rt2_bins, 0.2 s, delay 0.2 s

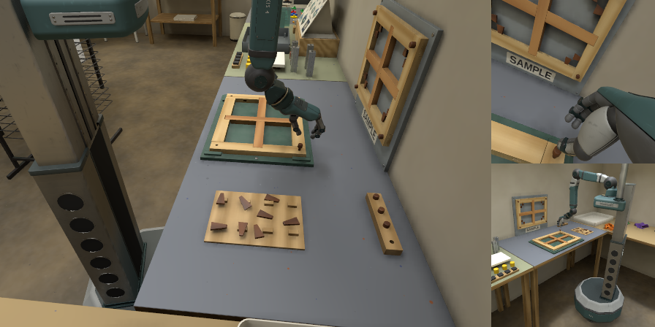R 563 -40 897, 21 22 -95, 89 -45 9, 27, tips 15 26 124, 24 68 125, 6 68 125. Base. Camera 255 -753 1366, 14 78 -62, 99 -17 1

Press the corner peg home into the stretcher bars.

0 130 129 128 118 135 142 181 128 128 128 128 128 128 128 128 128 128 128 128
